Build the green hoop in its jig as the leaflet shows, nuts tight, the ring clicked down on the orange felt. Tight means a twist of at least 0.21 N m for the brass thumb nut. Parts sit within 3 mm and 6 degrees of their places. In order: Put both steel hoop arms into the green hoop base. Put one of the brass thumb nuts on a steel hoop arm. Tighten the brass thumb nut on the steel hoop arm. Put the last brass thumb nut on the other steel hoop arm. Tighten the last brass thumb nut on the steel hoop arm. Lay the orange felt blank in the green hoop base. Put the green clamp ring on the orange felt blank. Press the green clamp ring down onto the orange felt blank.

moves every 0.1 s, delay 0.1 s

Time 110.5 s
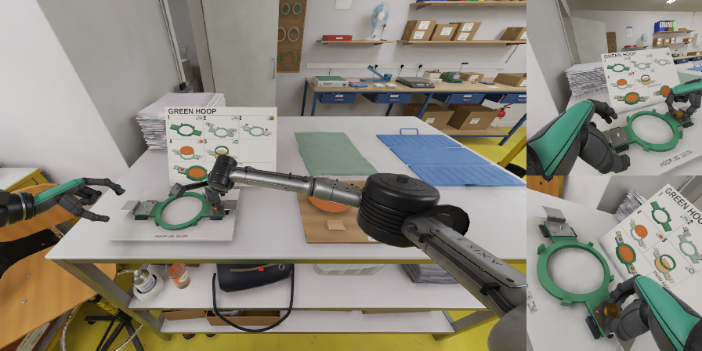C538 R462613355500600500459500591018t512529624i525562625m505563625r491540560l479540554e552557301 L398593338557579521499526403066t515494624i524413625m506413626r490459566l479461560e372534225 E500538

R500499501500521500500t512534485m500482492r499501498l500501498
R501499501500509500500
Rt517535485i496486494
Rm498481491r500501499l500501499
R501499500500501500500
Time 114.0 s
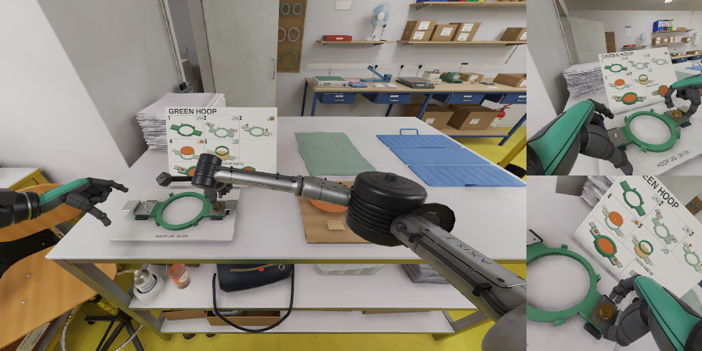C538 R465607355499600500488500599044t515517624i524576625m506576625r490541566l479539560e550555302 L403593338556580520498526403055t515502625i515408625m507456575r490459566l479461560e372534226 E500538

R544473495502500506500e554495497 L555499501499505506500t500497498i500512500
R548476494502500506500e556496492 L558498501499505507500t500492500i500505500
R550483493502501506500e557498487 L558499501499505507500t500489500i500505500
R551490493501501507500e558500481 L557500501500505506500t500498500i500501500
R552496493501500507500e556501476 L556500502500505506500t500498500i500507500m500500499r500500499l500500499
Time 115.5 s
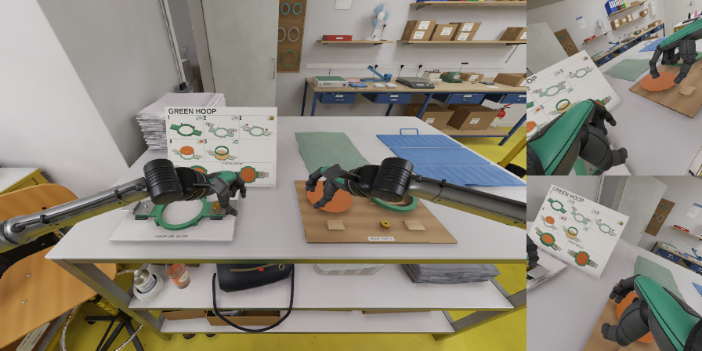C538 R539594345467593512492484598044t515517624i524576625m506576625r490541566l479539560e622546259 L487593339530595506465517408028t515483624i515424625m506457574r490460566l479460560e388558272 E500538

R552500493501500506500 L557500501499505506500
R552501493501500506500 L557499501500505507500
R552501493502500507500 L556499501500505507500e553499532
R551501492502500507500 L557499501500505506500e554495528
R550500493502500506500 L555500500500505505500e554495522
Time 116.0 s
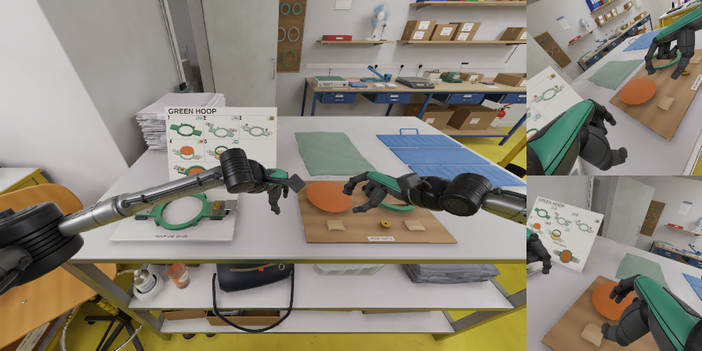C538 R566594341456588516495480598044t515517624i524576625m506576625r490541566l479539560e628538237 L516593339519598503456511411028t515483624i515424625m506456574r490460566l479461560e414563292 E500538

R548501493502500506500e500496478 L553503500500505506500e553495517
R548499494502500506500 L552505501500505506500e553489514
R548499494502500507500 L553510501500504506500e556487510
R545500494502500506500 L553514501500504505500
R537499495502500505500 L551518501500505505500e555488500
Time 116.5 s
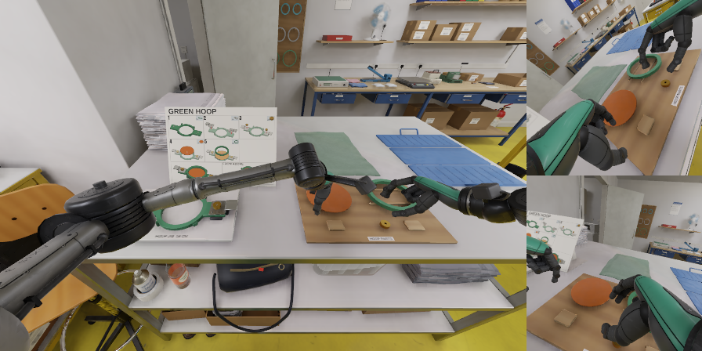C538 R591594338447583519499477597044t515517624i524576625m506576625r490541566l479539560e628535226 L544596339508600501447504415028t515483624i515424625m506456574r490460566l479461560e443558301 E500538

R526499496502500503500 L543517501500504504500e546483498
R515500498501500502500 L531513501500503503500e536485497
R507500499 L517508501e520496496
L505504501500501500500e507500498
hold
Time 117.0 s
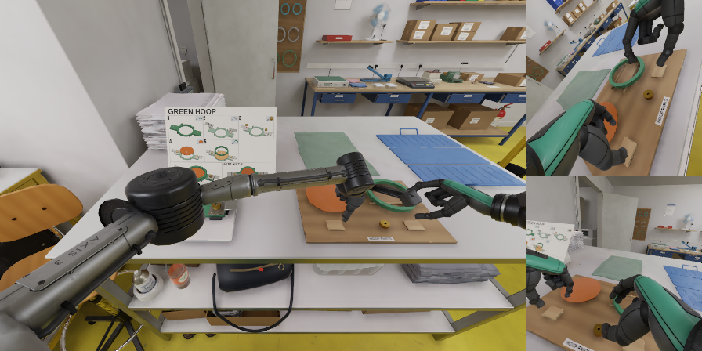C538 R604594336443579521500474597044t515517624i524576625m506576625r490541566l479539560e628536224 L563603339500600499442499419028t515483624i515424625m506456574r490460566l479461560e464553300 E500538

hold
hold
B500497500
B500489500
B500479500
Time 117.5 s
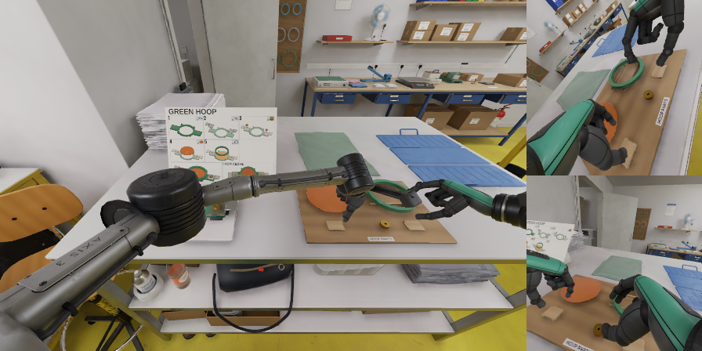C538 R604594336443579521500474597044t515517624i524576625m506576625r490541566l479539560e629536224 L563603339500600500442500419028t515483624i515424625m506456574r490460566l479461560e465553300 E500538

B500470500
B500463500
B500458501
B499457501
B499459500
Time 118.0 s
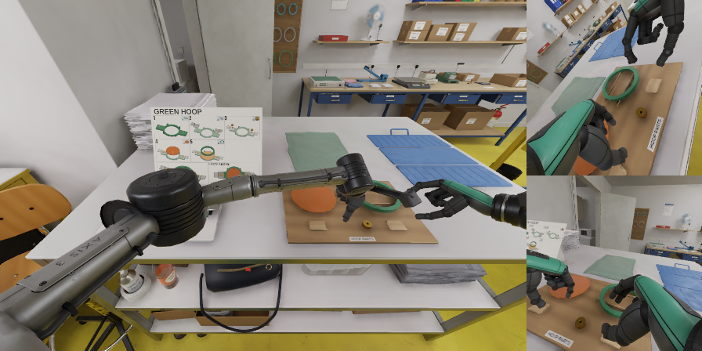C538 R604594336443579521500474597044t515517624i524576625m506576625r490541566l479539560e628536224 L563603339500600500442500419028t515483624i515424625m506456574r490460566l479461560e464553300 E500538

B500465500
B500473500
B500483500
hold
hold
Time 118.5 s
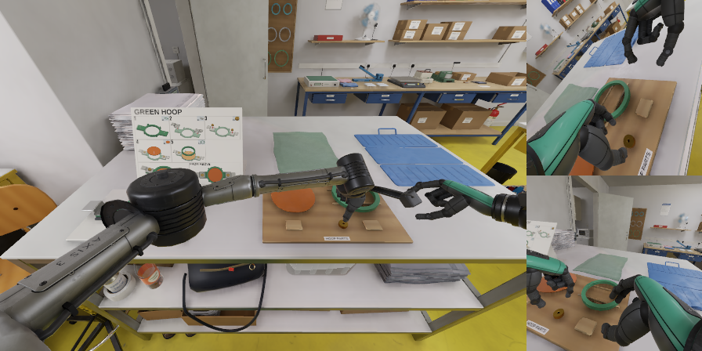C538 R603594336442579521501474597044t515517624i524576625m506576625r490541566l479539560e627536224 L563604339500600500442500419028t515483624i515424625m506456574r490460566l479461560e463553300 E500538

hold
hold
hold
hold
hold
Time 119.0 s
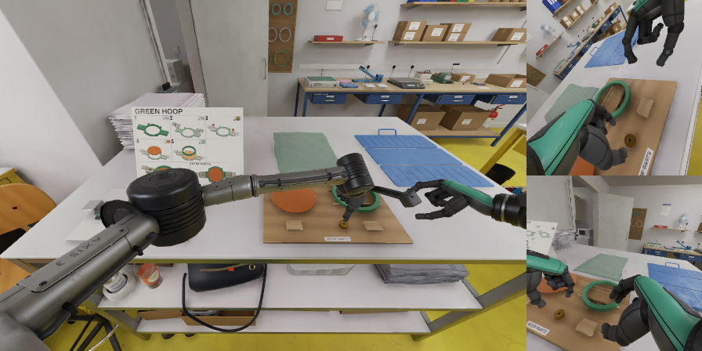C538 R604594336443579521500474597044t515517624i524576625m506576625r490541566l479539560e629536224 L563603339500600500442500419028t515483624i515424625m506456574r490460566l479461560e465553300 E500538

hold
hold
L498507499
L498515499
L498520499
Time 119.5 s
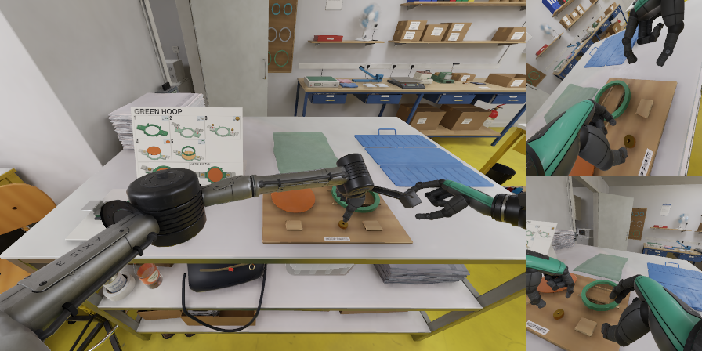C538 R604594336443579521500474597044t515517624i524576625m506576625r490541566l479539560e628536224 L563604339500600500442500419028t515483624i515424625m506456574r490460566l479461560e465553300 E500538

L498519499
L499516500
L499513500
L499510500
L500510499
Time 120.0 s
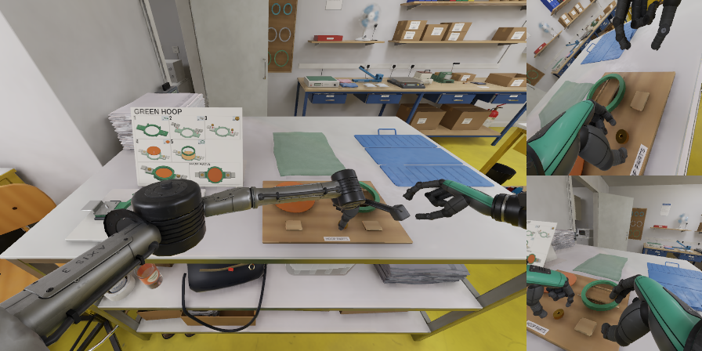C538 R604594336443579521500474597044t515517624i524576625m506576625r490541566l479539560e628536224 L562613339500600500442500419028t515483624i515424625m506456574r490460566l479461560e464558299 E500538

L500509500
L500508500
hold
hold
hold
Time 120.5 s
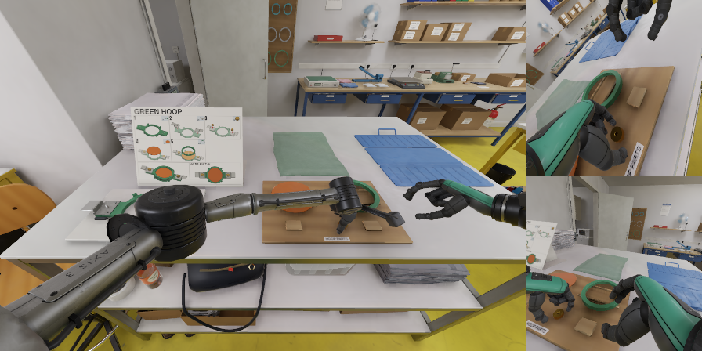C538 R604594336443579521500474597044t515517624i524576625m506576625r490541566l479539560e628536224 L562617339500600500442500419028t515483624i515424625m506456574r490460566l479461560e465560298 E500538

hold
L501500500t500497500i500503500
L501501500t500491500i500508500
L501501500t500488500i500512500
Lt500491500i500509500
Lt500496499i500505499m500500499r500500499l500500499
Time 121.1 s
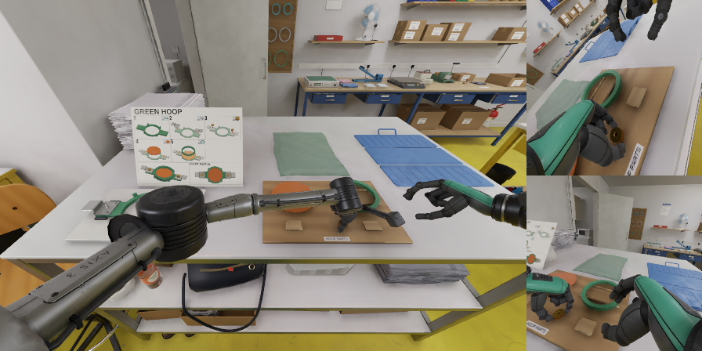C538 R604594336443579521500474597044t515517624i524576625m506576625r490541566l479539560e628536224 L563618339500600500442500419015t515474625i515432626m506457574r490460566l479461560e465560298 E500538

Lt501492497i502509497m500500497r500500497l500500497
Lt501486496i502514496
Lm500500497r500500497l501500497
L500498500t501487497i501512497m500500497r500500497l501499498
L500490500m500500497r500500497l501499498
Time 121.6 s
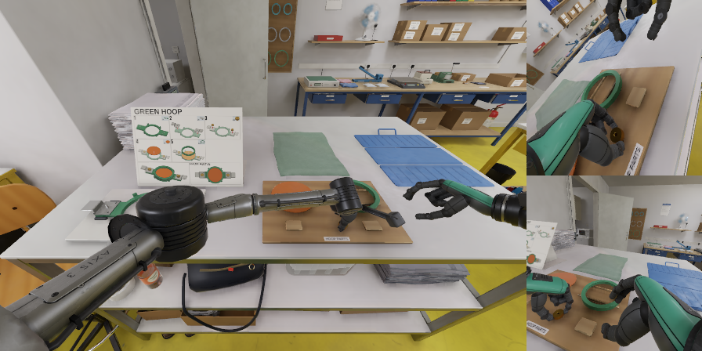C538 R604594336443579521500474597044t515517624i524576625m506576625r490541566l479539560e628536224 L563618339500600500442500419012t515472624i515434625m507456571r490460563l479460557e465560298 E500538

L498480500m500500497r500500497l500500498
L492474500m500500497r500500497l500500498e489487507
L483474501500499500500e481487509
L469477503500497500500m500500497r500499497l500499498e469490509
L457481504500496500500e459493508
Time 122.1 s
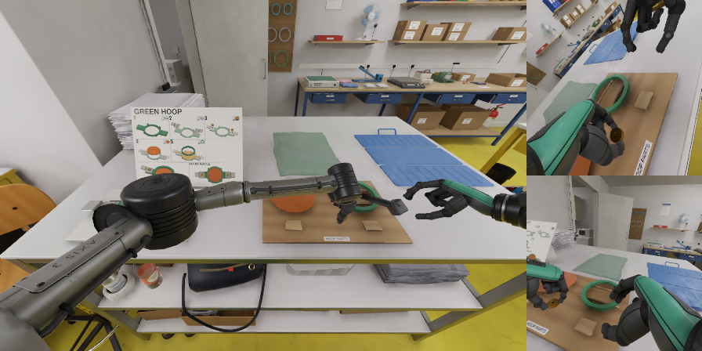C538 R604594336443579521500474597044t515517624i524576625m506576625r490541566l479539560e628536224 L558607339500600500442500418012t515472624i515434625m507456566r490460559l479460554e461555300 E500538

L450483504500496500500e453494506
L448486503500496501500m500499498r500499499l500499498e452495502
L447489504499496501500e453496499
L447492505499496501500e453496495
L447497504499496500500r499499499e454498492
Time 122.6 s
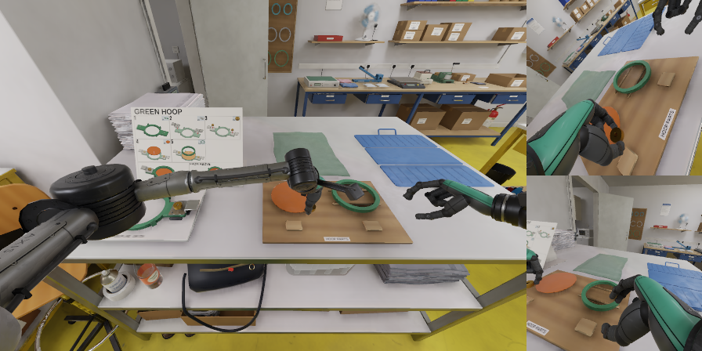C538 R604594336443579521500474597044t515517624i524576625m506576625r490541566l479539560e628536224 L532600342500600501449501414012t515472624i515434625m507455563r490458557l478458551e437552302 E500538

L447498504500496500500e455496489
L446500504500496501500
L446500504499496501500
L447500504499496500500
L447500504500496500500
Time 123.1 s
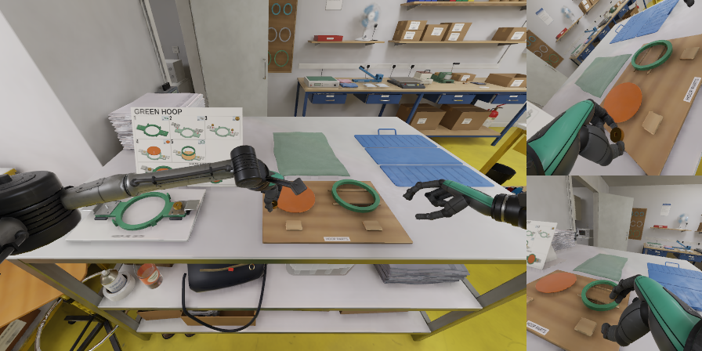C538 R604594336443579521500474597044t515517624i524576625m506576625r490541566l479539560e628536224 L505600344500600500455500411012t515472624i515434625m507455563r490458556l478458551e414551296 E500538

L447500504500496501500
L447500504499496501500e465492475
L447500504499496500500e467491473
L448499504500496500500e469492471
L448499504500496500500e473493471
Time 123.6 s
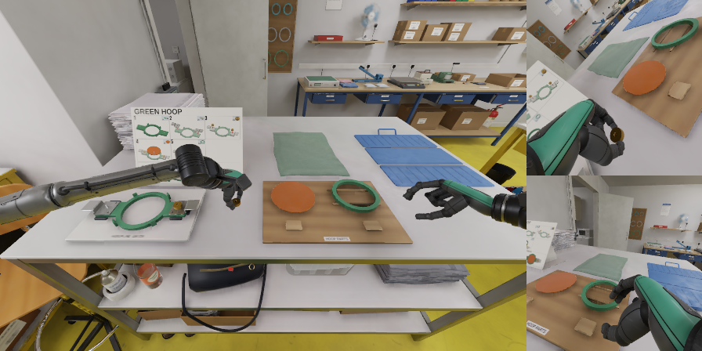C538 R604594336443579521500474597044t515517624i524576625m506576625r490541566l479539560e628536224 L478600346501600500462500408012t515472624i515434625m507455563r490458556l478458551e394549283 E500538

L447500504500496501500e475491471
L447500504500495501500
L447499504500495500500
L448499504500496500500
L447500504500496500500
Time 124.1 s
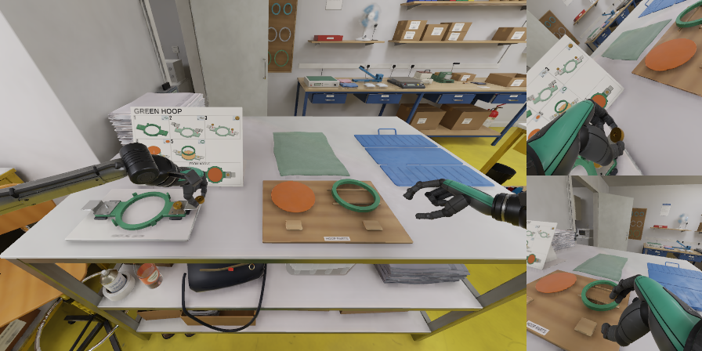C538 R604594336443579521500474597044t515517624i524576625m506576625r490541566l479539560e628536224 L451599348500600500469500405012t515472624i515434625m507455563r490458556l478458551e381545268 E500538

L447500504500496500500
L447499504500496500500
L448499504499496501500
L448500504499496501500
L448500504500496500500
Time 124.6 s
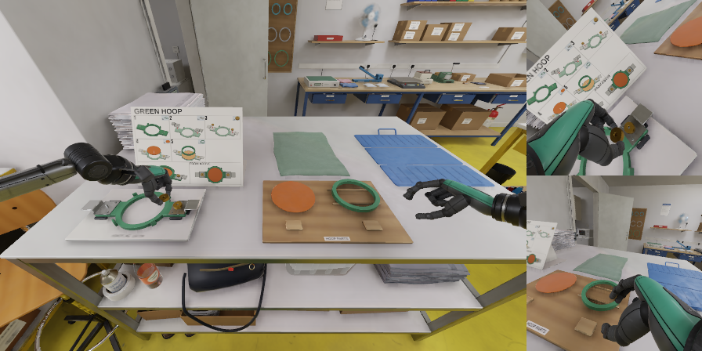C538 R604594336443579521500474597044t515517624i524576625m506576625r490541566l479539560e628536224 L423599351500600500476500403012t515472624i515434625m507455563r490458556l478458551e375542254 E500538

L447500504501496500500
L447501504501495500500
L447503504500495500500
L448505504500496500500
L448508504500496501500
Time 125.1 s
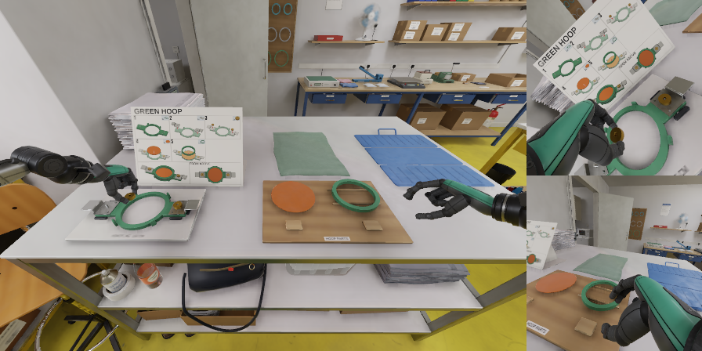C538 R604594336443579521500474597044t515517624i524576625m506576625r490541566l479539560e628536224 L396600353500600500483500401012t515472624i515434625m507455563r490458556l478458551e373540248 E500538

L449509504500496501500
L452510503500496500500
L462509502500497500500
L473506502501497501500
L486502501
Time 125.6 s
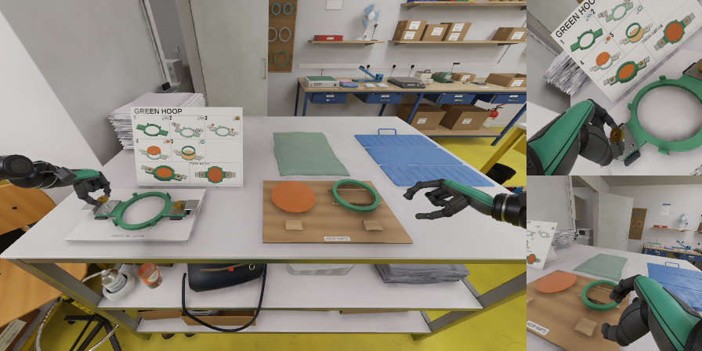C538 R604594336443579521500474597044t515517624i524576625m506576625r490541566l479539560e628536224 L373605355500600500489500401012t515472624i515434625m507455563r490458556l478458551e374541248 E500538

hold
L500499500500500500500
hold
hold
L501500500t501486496i503514496r500499500
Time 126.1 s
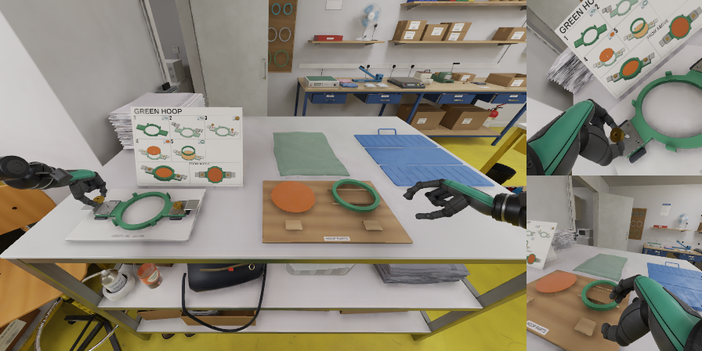C538 R604594336443579521500474597044t515517624i524576625m506576625r490541566l479539560e628536224 L370606355500600501490501400012t515472624i515434625m507455563r490458556l478458551e373542248 E500538

L502502500t501485496i503515496
L502504500t501484495i503516495
L503505500
L503504500e500498501
L504504500e500497502
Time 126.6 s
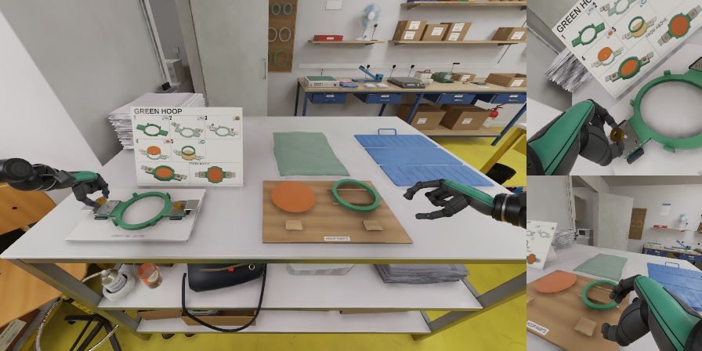C538 R604594336443579521500474597044t515517624i524576625m506576625r490541566l479539560e628536224 L371608355500600500490500400012t515471624i516434625m507455563r490457556l478458551e374542249 E500538

L503504500
L501505500
L499503501
L499503501
L500504501
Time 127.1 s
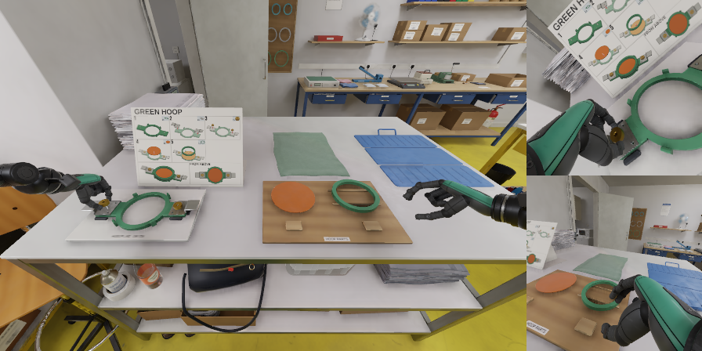C538 R604594336443579521500474597044t515517624i524576625m506576625r490541566l479539560e628536224 L372610355500600501490500400012t515471624i516434625m507455563r490457556l478458551e374542249 E500538

L500504500t503484496i501516495
L500505499
L500505499
L500504499
hold
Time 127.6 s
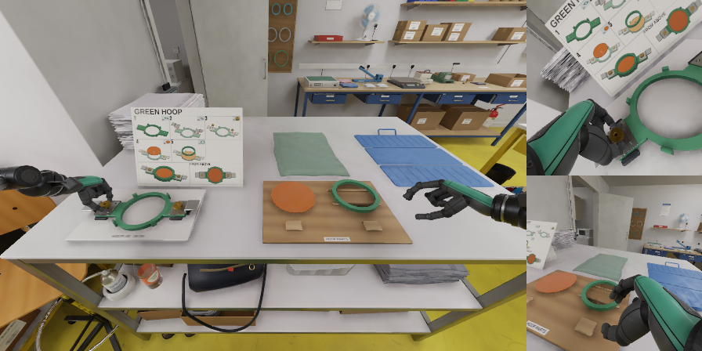C538 R604594336443579521500474597044t515517624i524576625m506576625r490541566l479539560e628536224 L372612355500600501490500400012t515471624i515434625m507455563r490457556l478458551e374543250 E500538

L501500500
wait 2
Lt501485496i502515496m500500501r500500501l500500501
Lt500500499i500500499m500500502
Lt500505500i500495500m500500503r500501502l500501502
Lr500501502
Lm500500502r500501502l501501502
Lm500500502r500500502
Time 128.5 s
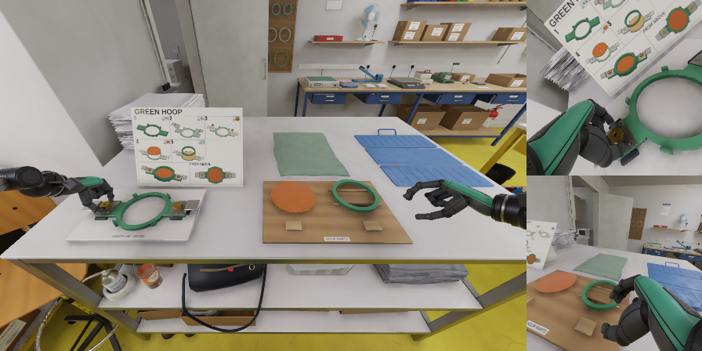C538 R604594336443579521500474597044t515517624i524576625m506576625r490541566l479539560e628536224 L372613356500600500490500400017t515475624i515430625m507455566r490458558l478459552e374543250 E500538

hold
Lt500495499i500505499m500500502r500500502l500500501
Lt501487498i501513498
Lt502479495i503520495l500500501
Lt497480495i503520495m500500501
L500500500i504520494
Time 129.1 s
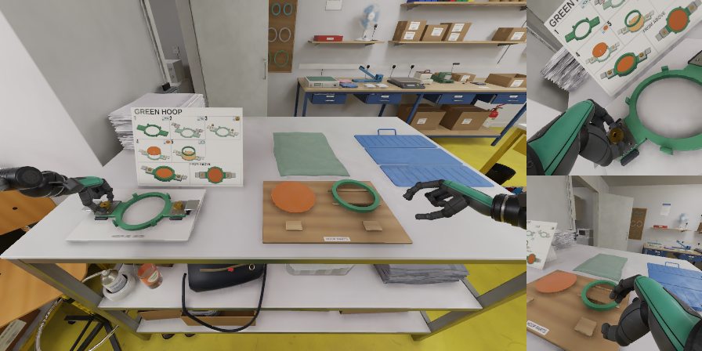C538 R604594336443579521500474597044t515517624i524576625m506576625r490541566l479539560e628536224 L372613356500600501490501400012t515472624i515434625m507456568r490458561l478459554e374543250 E500538

Lt497480495
Lt499479494i504520493
Lt500478494i503520493r500500501l501500501
Lt501477494i503520493
Lt502477495i501521493m500500501
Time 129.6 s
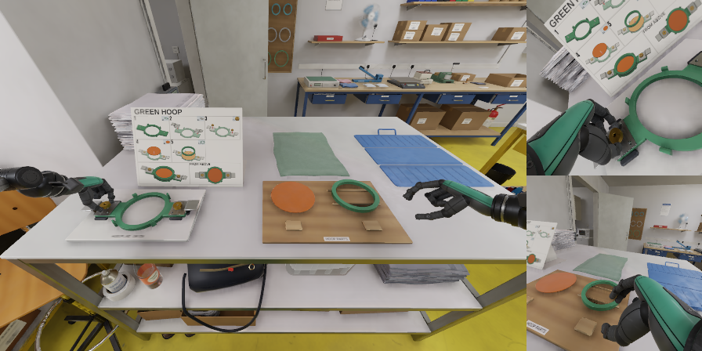C538 R604594336443579521500474597044t515517624i524576625m506576625r490541566l479539560e628536224 L372613356500600501490501400010t508470624i520436625m507456569r490458561l478459555e374543250 E500538

Lt504477495i499521493
Lt506478496i497520493
Lt498497500i503502500
Lt498500500i505499500
Lt497502500i505498500
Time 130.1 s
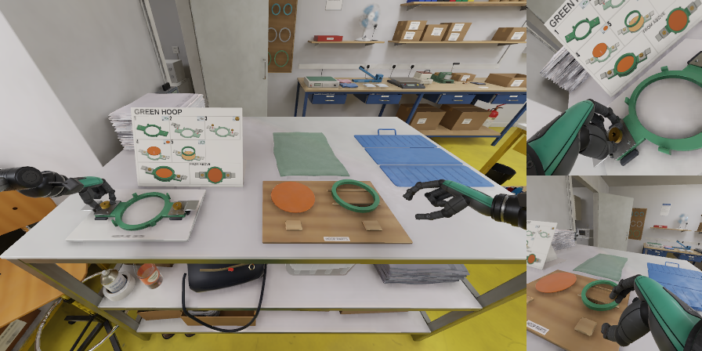C538 R604594336443579521500474597044t515517624i524576625m506576625r490541566l479539560e628536224 L372613356500600501490501400003t500466624i527440625m507456570r490458562l479459556e374543250 E500538

Lt499503500i502496500
Lt505506500i495493500
Lt512508500i488492500
Lt515507500i485494500
Lt512502500i490499500
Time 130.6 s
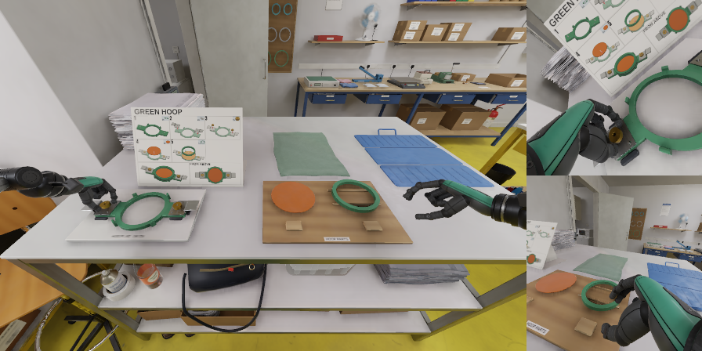C538 R604594336443579521500474597044t515517624i524576625m506576625r490541566l479539560e628536224 L372613356500600501490501400013t504471624i526433625m507456570r490458562l479459556e374543250 E500538

Lt507492498i496507498
Lt503483496i500517496
Lt502480495i502521495
Lt497481495i503520494
hold
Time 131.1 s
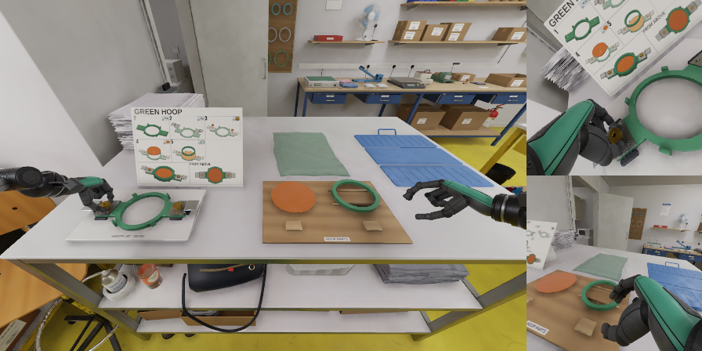C538 R604594336443579521500474597044t515517624i524576625m506576625r490541566l479539560e628536224 L372613356500600501490501400011t515471624i515434625m507456570r490458562l479459556e374543250 E500538

Lt497480494i504520493
Lt499479494i504520493
Lt500478494i504520493
Lt501477495i503520493
Lt502477495i501521493
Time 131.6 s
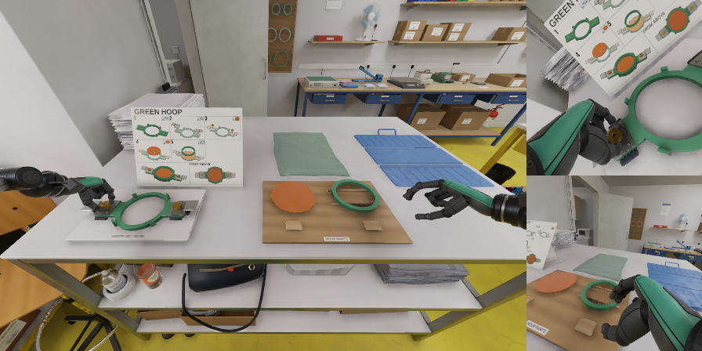C538 R604594336443579521500474597044t515517624i524576625m506576625r490541566l479539560e628536224 L372613356500600501490500400009t509470624i521436625m507456570r490458562l479459556e374543250 E500538

Lt504477495
Li496520493
Lt497499500i503500500
Lt496502500i505497500
Lt497503500i504496500
